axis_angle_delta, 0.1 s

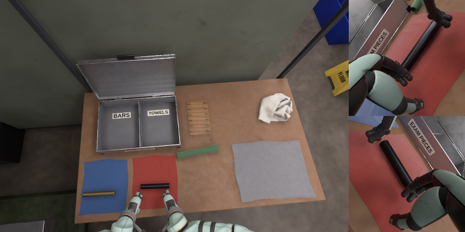R 501 -71 887, -1 -1 -100, 96 27 -1, 34, tips 13 16 105, 17 62 105, 3 63 105. L 505 66 888, -1 0 -100, -96 26 1, 34, tips 12 -16 105, 18 -63 106, 3 -63 106. Base. Camera 549 -97 1891, 34 -3 -94, -8 -100 0

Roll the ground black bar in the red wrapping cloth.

right position: -0.3 0.2 -0.9; rotation: 0.03 -0.18 0.98 0.8; gripper: 3.3; thumb: 0.0 0.0 0.0; index: 0.0 0.0 0.0; middle: 0.0 -0.1 0.0
left position: -0.2 -0.3 -1.0; rotation: -0.16 -0.43 -0.89 0.5; gripper: 3.4; thumb: 0.0 0.0 0.0; index: 0.0 0.0 0.0; middle: 0.0 0.0 0.0
base: 0.0 0.0 0.0
